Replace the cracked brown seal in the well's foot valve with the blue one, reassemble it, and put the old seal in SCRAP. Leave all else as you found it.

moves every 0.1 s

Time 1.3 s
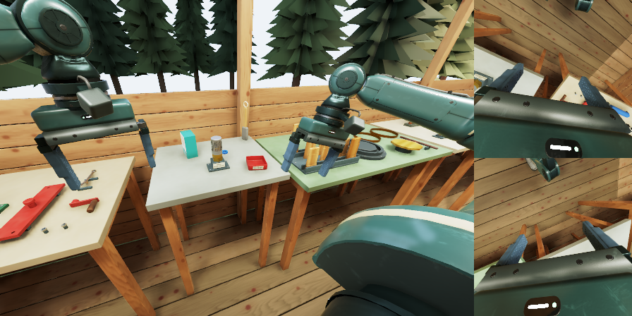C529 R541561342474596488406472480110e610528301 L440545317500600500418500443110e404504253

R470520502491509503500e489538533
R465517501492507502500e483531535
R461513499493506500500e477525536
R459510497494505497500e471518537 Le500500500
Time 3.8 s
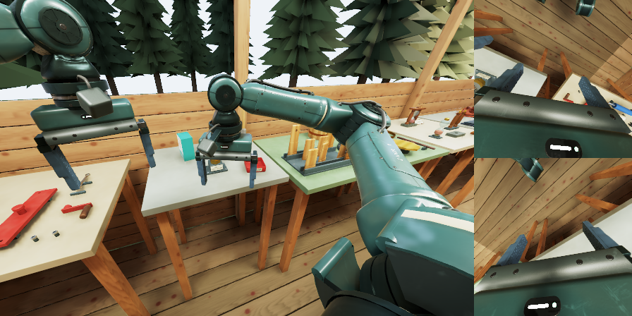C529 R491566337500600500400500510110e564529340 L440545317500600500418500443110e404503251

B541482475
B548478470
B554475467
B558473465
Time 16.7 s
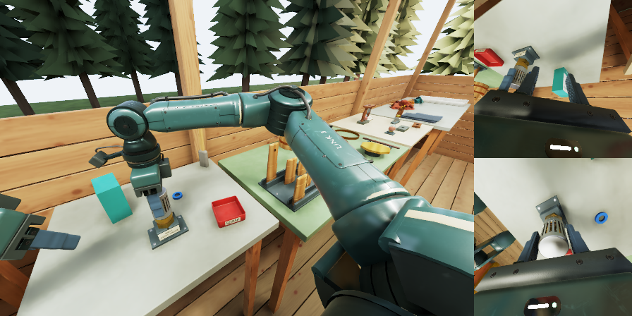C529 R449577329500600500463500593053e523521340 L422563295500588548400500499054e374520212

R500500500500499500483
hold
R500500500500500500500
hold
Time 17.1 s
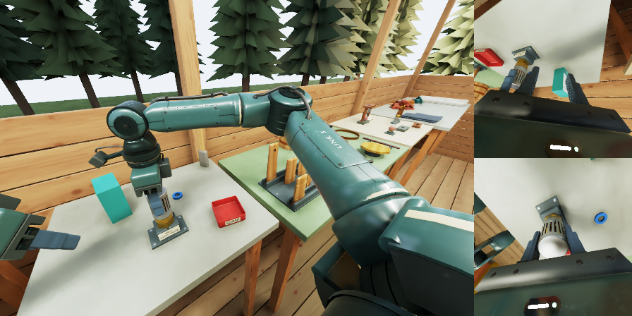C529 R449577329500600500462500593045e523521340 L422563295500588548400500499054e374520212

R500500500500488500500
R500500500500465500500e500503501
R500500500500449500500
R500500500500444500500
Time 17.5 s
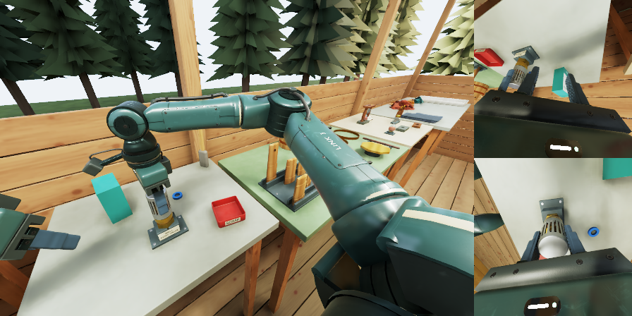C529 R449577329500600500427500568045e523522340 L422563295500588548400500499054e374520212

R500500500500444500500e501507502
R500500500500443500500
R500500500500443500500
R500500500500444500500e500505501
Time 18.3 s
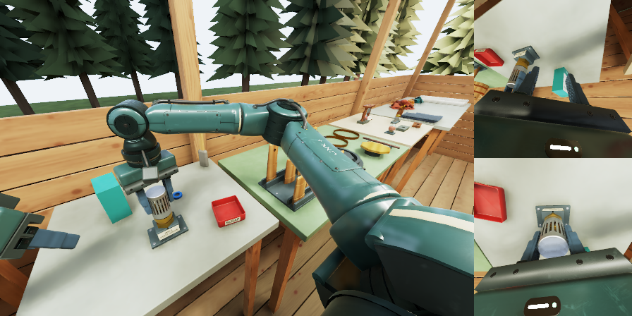C529 R449577329500600501440500420045e523527342 L422562295500588548400500499054e374519212

R499500500499443500500
R499500500499443500500e499505501
R499500500499444500500
R499500500500444500500
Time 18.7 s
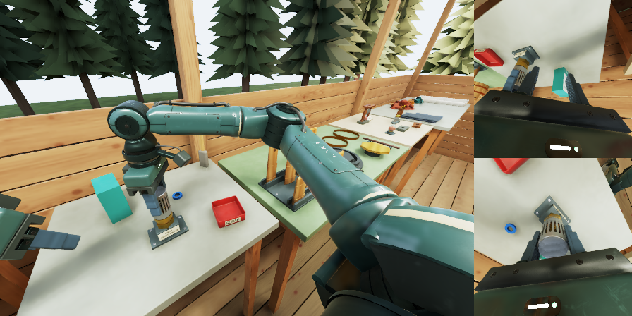C529 R449577329500600500519500402045e522530342 L422563295500588548400500499054e374520212

R499500500500444500500e499503500
R499500500500444500500
R499500499500443500500
R499500499500443500500
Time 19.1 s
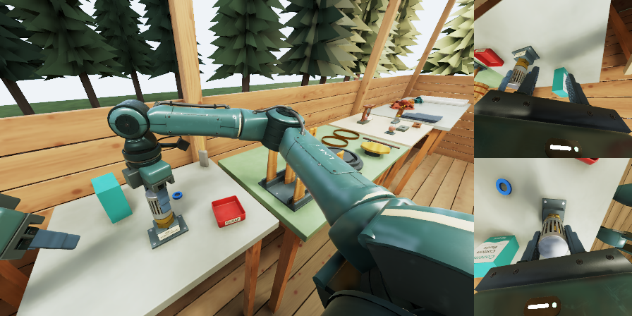C529 R449577329500600500585500448045e522532342 L422563295500588548400500499054e374519212

R499499499500443500500e499502500
R499498499500443500500
R499498499500443500500
R500497499500443500500e499502500
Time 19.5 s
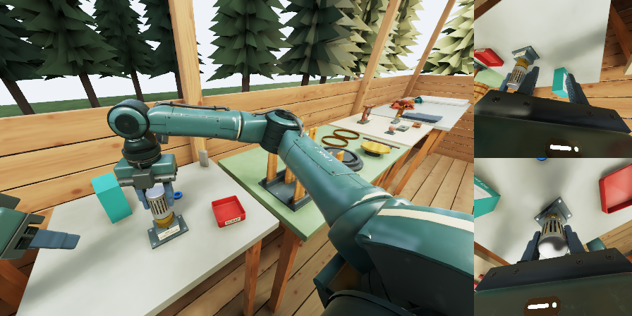C529 R449577329500600500596500529045e522534343 L422562295500588548400500499054e374519211

R500496499500444500500
R500495499500444500500
R500495500500443500500e500500500
R500494500500443500500e500499500
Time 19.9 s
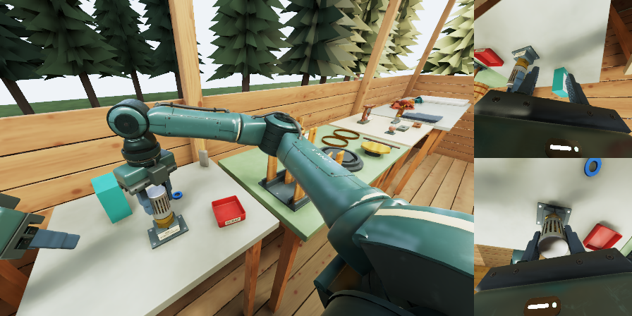C529 R449577329500600500553500585045e522535343 L422563295500588548400500499054e374519211

R500494500500456500500e500499500
R500494500500478500500
hold
hold
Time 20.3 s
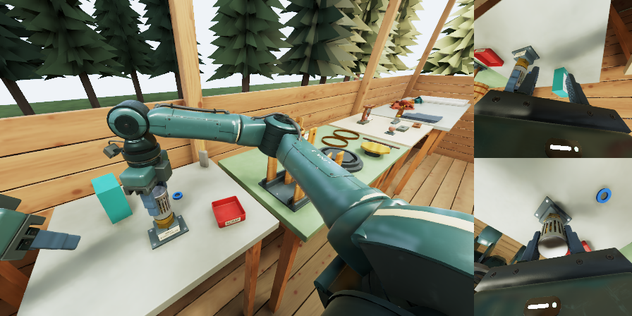C529 R449577329500600500504500600045e521536343 L422563295500588548400500499054e374520211

R500497500
R500499500500501500510
R500499500500501500509
R501500500500500500500
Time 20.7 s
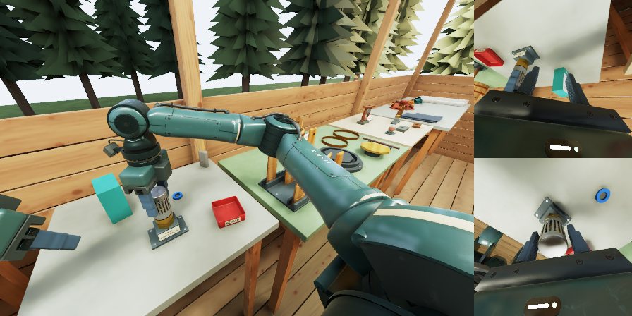C529 R448577329500600500505500600054e521536343 L422563295500588548400500499054e374520212

hold
R500502500500504500500
R500501500500523500500
R500501500500544500500
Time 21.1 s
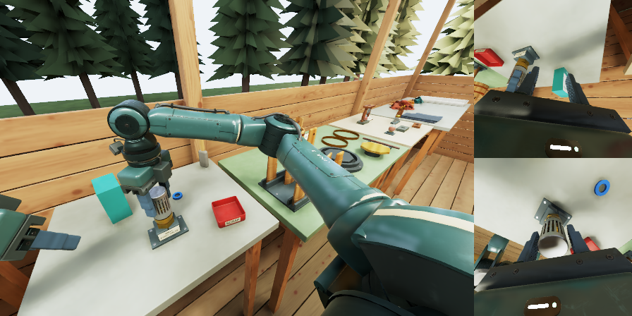C529 R448577329500600500527500596054e521536343 L422563295500588548400500499054e374520212

R500501500500555499500e500495499
R500500500499557500500
R500499500500556500500
R501500499500556500500
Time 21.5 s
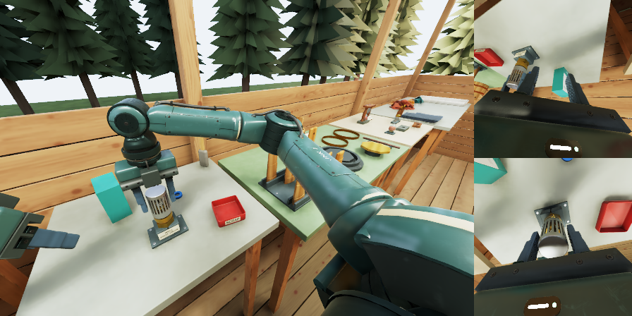C529 R448576329500600500589500545054e522534343 L422562295500588548400500499054e374519212

R500500499500557500500e501496500
R500500500500557500500
R500500500500556500500e499494499
R500500500500556500500
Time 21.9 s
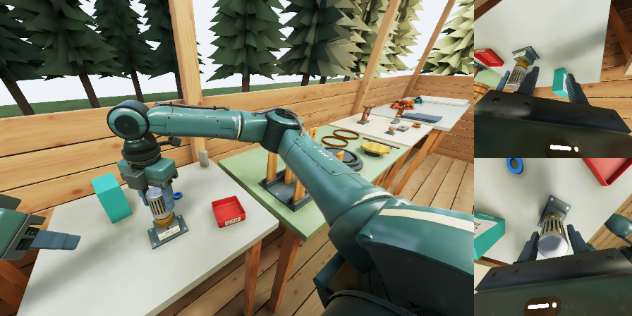C529 R449577329500600501593500464054e522533343 L422563295500588548400500499054e374519212

R500499500500557500500
R500500500499557500500e500494499
R500501500499556500500
R500500500500556500500
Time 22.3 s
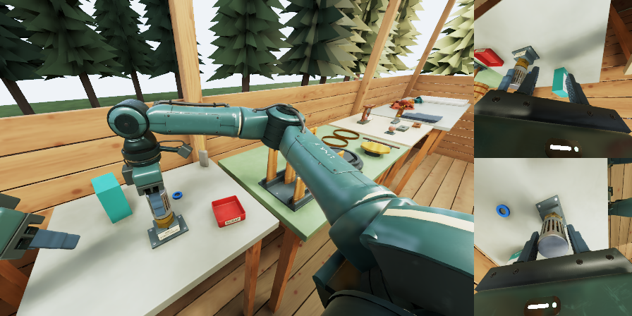C529 R448577329500600500545500411054e522530342 L422563295500588548400500499054e374519212

R500500500500556499500
R500500500500557500500e500493499
R500500500500556500500
R500500500500557500500
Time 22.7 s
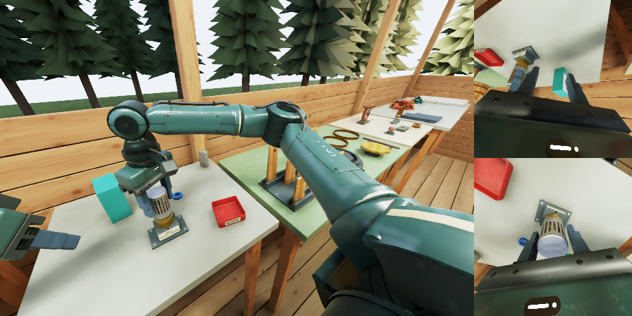C529 R449577329500600500455500411054e522529342 L422563295500588548400500499054e374520212

R500500500500557500500
R500499500500556500500e501491498
R500500500500556500500
R500500500500557500500
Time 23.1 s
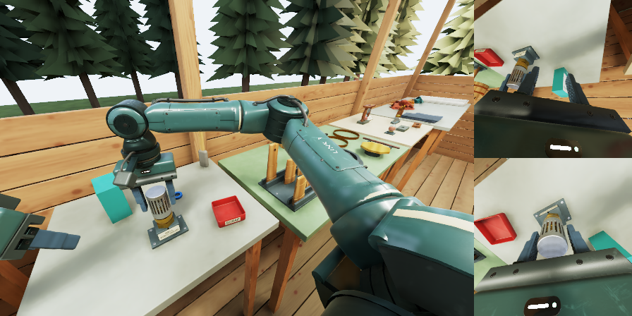C529 R449577329500600501403500474054e523526341 L422563295500588548400500499054e374519212

R500500500499556500500
R500500500500556500500e500492498
R500500500500557500500
R500500499500557500500
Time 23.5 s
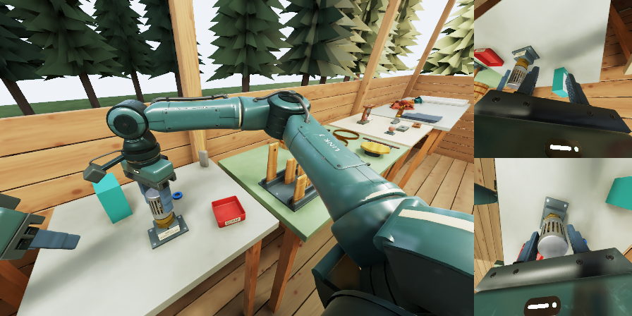C529 R449577329500600500416500554054e523523341 L422563295500588548400500499054e374519212

R500500500500556500500
R500500500500553500500e500491497
R500500500500533500500
R500500500500513500500
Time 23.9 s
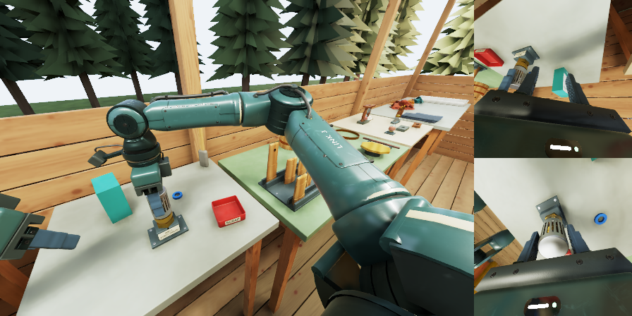C529 R449577329500600500462500592054e523520340 L422563295500588548400500499054e374519212

hold
R500500500500500500482
hold
hold
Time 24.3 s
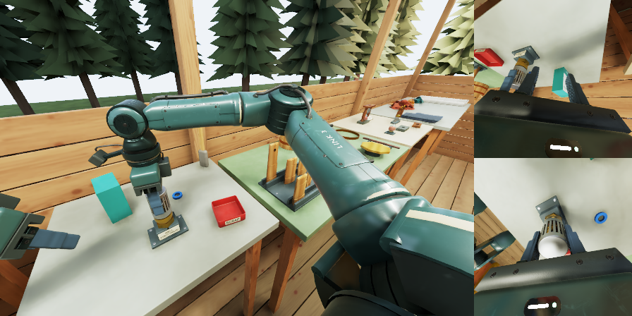C529 R448577329500600500463500593045e523520340 L422562295500588548400500499054e374519212

hold
R500500500500496500500
R500500500500476500500
R500500500500455500500
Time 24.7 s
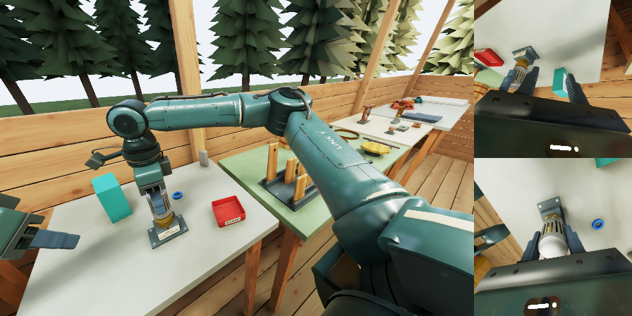C529 R448577329500600500450500586045e523521340 L422562295500588548400500499054e374519212

R500500500500446500500e499506502
R500500500500444500500
R500500500500443500500
R500500500500443500500e500505501
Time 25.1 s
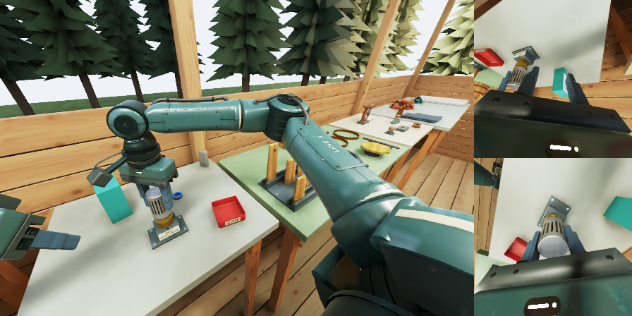C529 R449577329500600500401500512045e523525341 L422563295500588548400500499054e374520212

R500500500500443500500
R499500500500444500500
R499500500500444500500
R499500500500444500500e500505501
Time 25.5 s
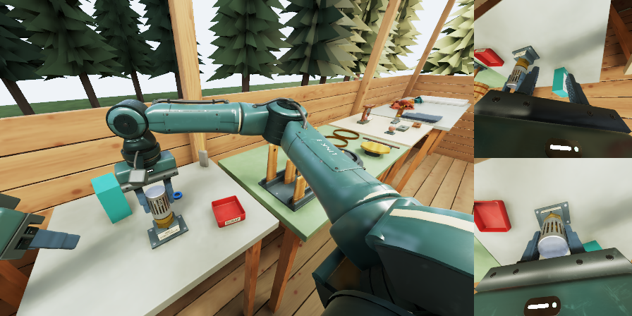C529 R449577329500600500424500435045e522527342 L422563295500588548400500499054e374519212

R499500500500443500500
R499500500499443500500
R499500500499443500500e500504501
R499499500499443500500
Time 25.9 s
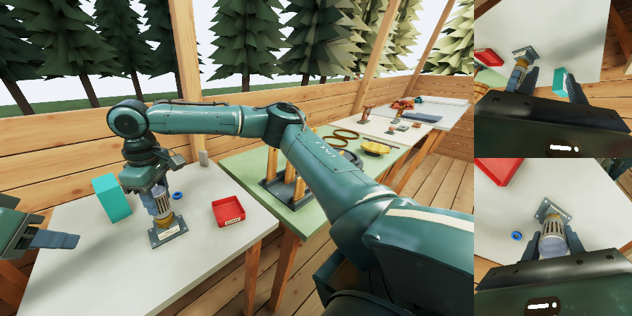C529 R449577329500600501498501400045e522529342 L422563295500588548400500499054e374520212

R499499500499443500500
R499499500499444500500
R499499500499444500500e498503500
R499499499499443500500
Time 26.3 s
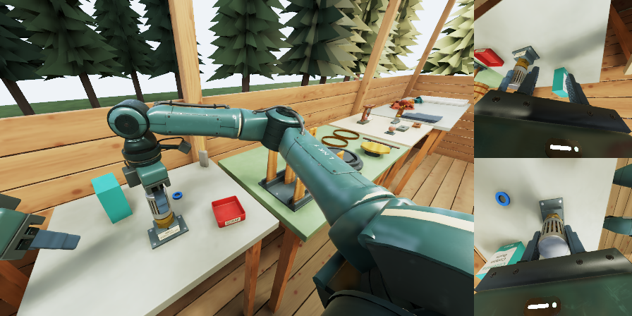C529 R449577329500600501573500431045e522532342 L422563295500588548400500499054e374519212

R499499499499443500500
R499499499499443500500e498503500
R499499499499444500500
R499498499500444500500
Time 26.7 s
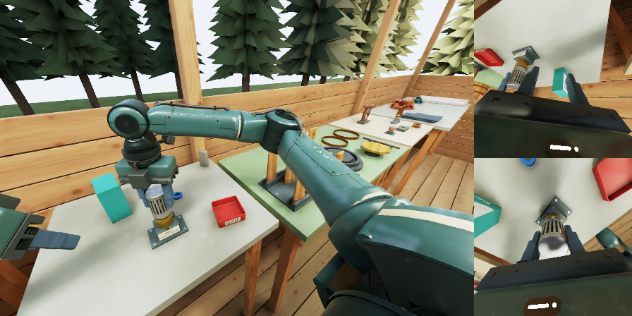C529 R449577329500600500600500507045e522533343 L422563295500588548400500499054e374519212

R500497499500443500500e499501500
R500496499500443500500
R500496499500444500500
R500495500500443500500
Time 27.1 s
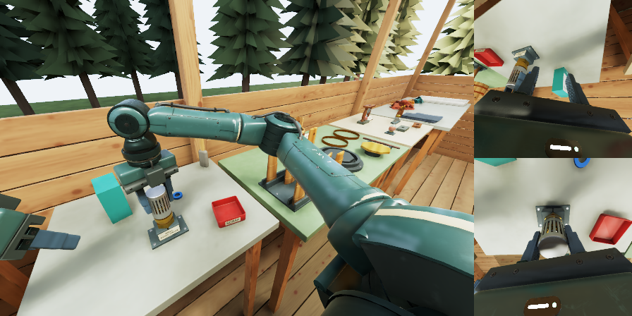C529 R449577329500600500561500579045e522535343 L422563295500588548400500499054e374519211

R500494500500443500500e498498499
R500494500500447500500e498496499
R500493500500466500500
hold
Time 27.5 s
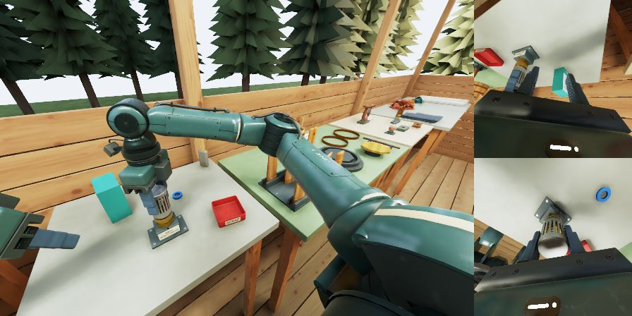C529 R449576329500600500505500600045e521535343 L422563295500588548400500499054e374519211

R500493500500498500500
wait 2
R500496500
R500499500500501500510
R500499500500501500508
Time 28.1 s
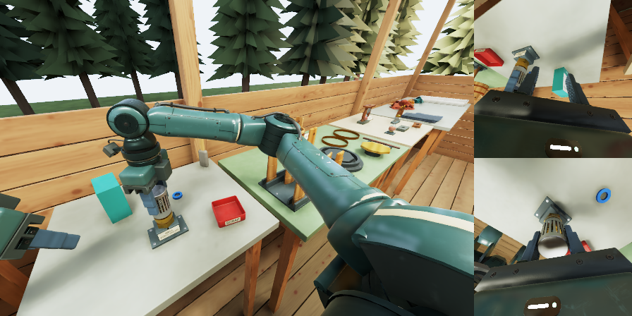C529 R448577329500600500504500600045e521536343 L422563295500588548400500499054e374519211

hold
R500499500500500500500
hold
hold
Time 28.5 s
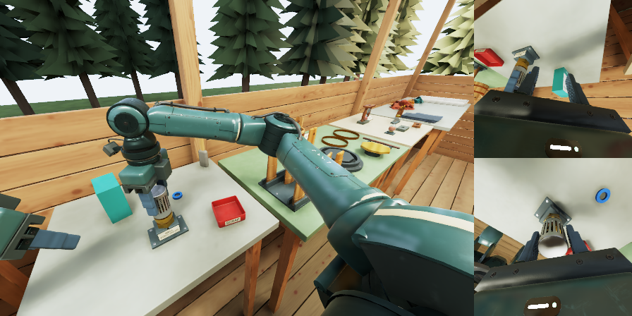C529 R448576329500600500505500600053e521535343 L422563295500588548400500499054e374519212

R501502500500504500500
R501502500500523500500
R500501500500544499500
R500500500500554499500
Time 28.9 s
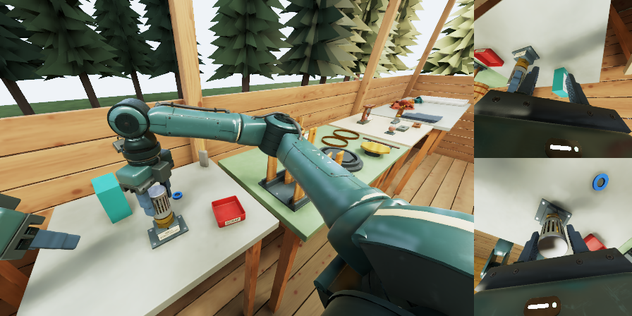C529 R448576329500600500537500593053e521536343 L422563295500588548400500499054e374519212

R500500500500556500500e502496500
R500500500500557500500
R500500500500557500500
R500500499500556500500e502496500
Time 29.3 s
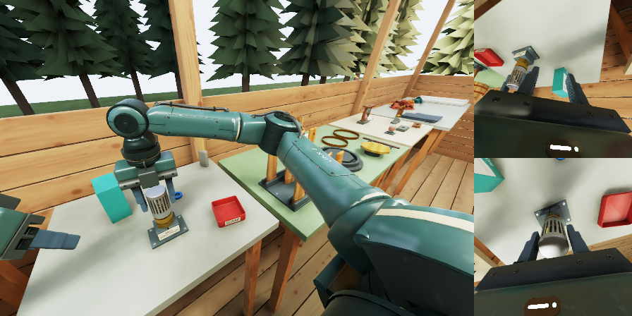C529 R448576329500600500593500536053e521534343 L422563295500588548400500499054e374519212

R500500500500557500500
R500500500500557500500
R500500500500556500500e500494499
R500500500500556500500
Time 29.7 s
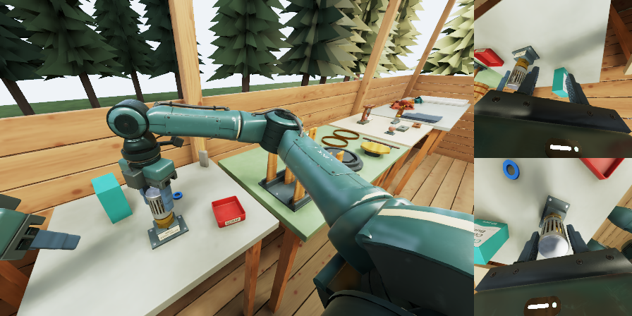C529 R448577329500600500589500454053e522532342 L422563295500588548400500499054e374520212

R500499500500556500500
R500500500499557500500e500494499
R500500500499557500500
R500500500500556500500
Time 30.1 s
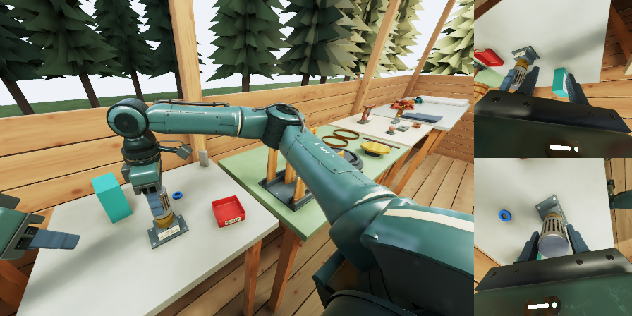C529 R448576329500600500526500403053e522530342 L422563295500588548400500499054e374519212

R500500499500556500500
R500500499500557500500e501494499
R500500500500557500500
R500500500500557499500
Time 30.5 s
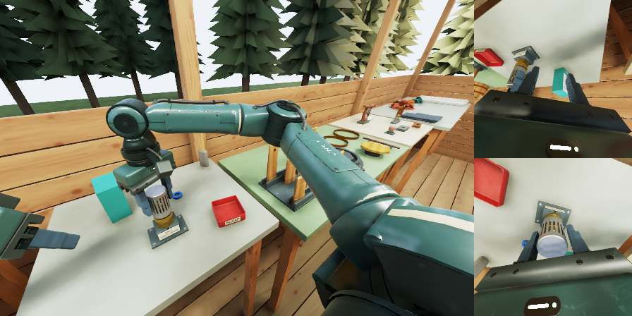C529 R448576329500600500445500416053e523528342 L422562295500588548400500499054e374519212

R500500500500556500500e501493499
R500500500500557500500
R501500500500557500500
R500500500500557500500
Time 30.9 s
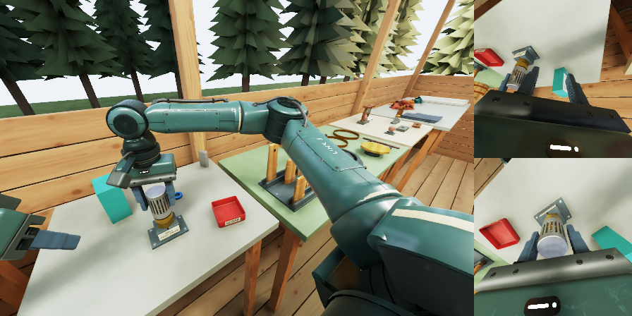C529 R448577329500600500403500474053e523526341 L422563295500588548400500499054e374520212

R500500500500556500500e501492498
R500500500500556500500
R500499500500557500500
R500500500500556500500e501492498
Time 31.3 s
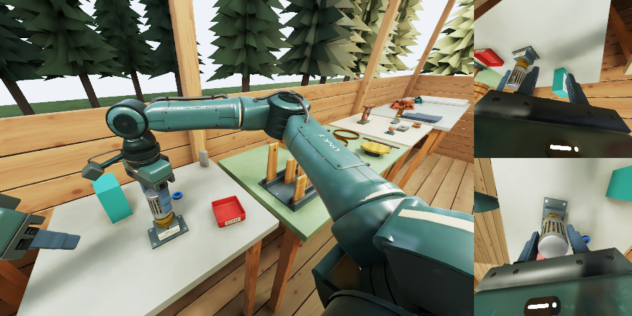C529 R449576329500600500422500563053e523523341 L422563295500588548400500499054e374519212

R500500500500553500500
R500500499500533500500
hold
R500500500500502500500
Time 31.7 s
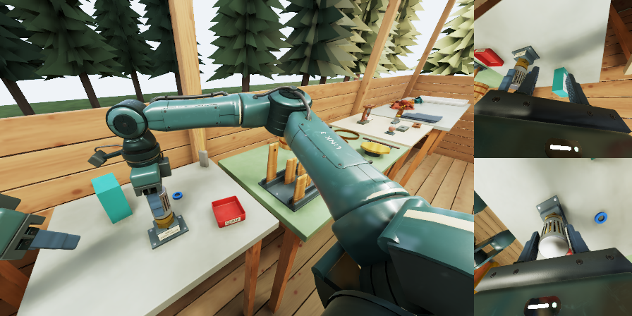C529 R449577329500600500462500593053e523521340 L422563295500588548400500499054e374519212

R500500500500500500483
hold
hold
hold
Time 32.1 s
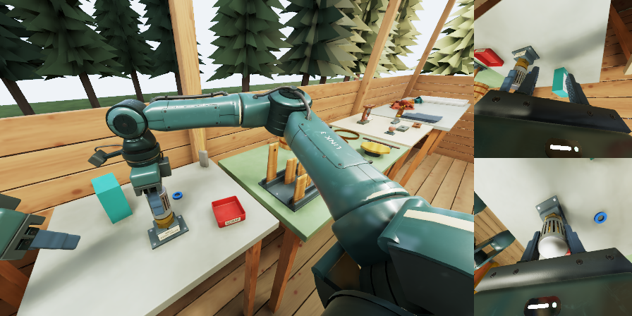C529 R449577329500600500462500593045e523521340 L422563295500588548400500499054e374520212

R500500500500496500500
R500500500500477500500
R500500500500456500500e500504501
R500499500499446500500
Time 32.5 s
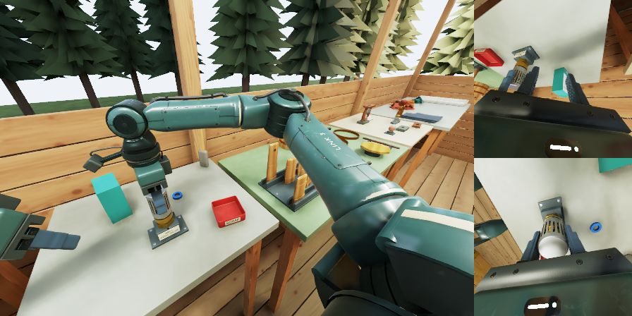C529 R449577329500600500435500576045e523522340 L422563295500588548400500499054e374520212

R500499500499443500500
R500499500499444500500
R500499500499443500500e500504501
R500499500499443500500
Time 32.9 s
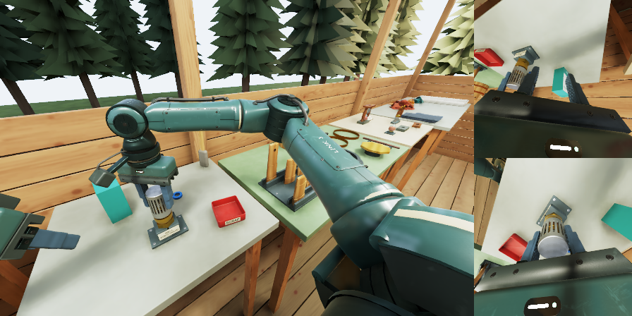C529 R449576329500600501400500502045e523525341 L422563295500588548400500499054e374519212

R500499500499444500500
R499499500499443500500
R499499500499443500500e499505501
R499499500499444500500
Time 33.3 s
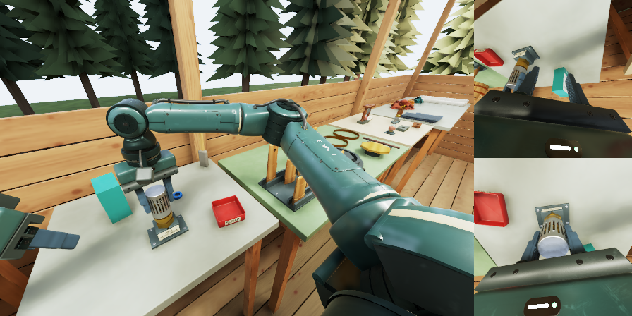C529 R449576329500600501432500427045e523528342 L422562295500588548400500499054e374519212

R499499500499444500500
R499499500499444500500e500505501
R499499500499444500500
R499499500500443500500
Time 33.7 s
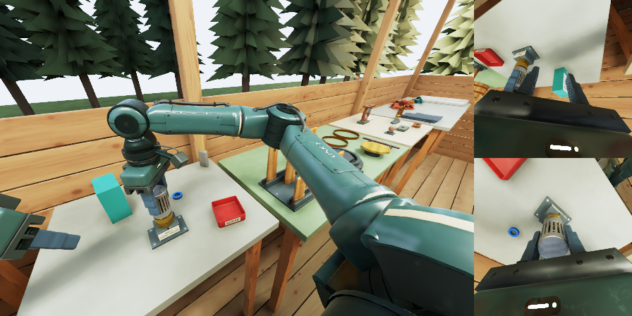C529 R449577329500600500508501400045e522530342 L422563295500588548400500499054e374519212

R499499500500443500500e498503500
R499499500500443500500
R499499500500444500500
R499499500500444500500e498503500
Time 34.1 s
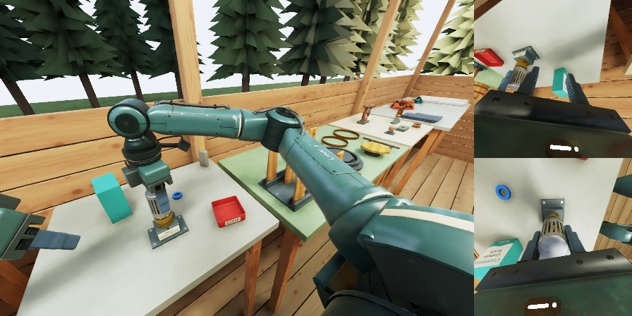C529 R449576329500600500573500431045e522532343 L422563295500588548400500499054e374519212

R499499499500443500500
R499498499500443500500
R499498499500443500500e500501500
R500497499500444500500
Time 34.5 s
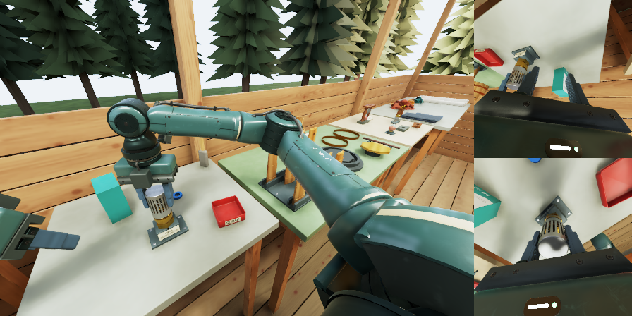C529 R449576329500600500598500518045e522534343 L422563295500588548400500499054e374519211

R500496500500444500500
R500495500500443500500
R500495500500443500500e500500500
R500494500500444500500e498497499
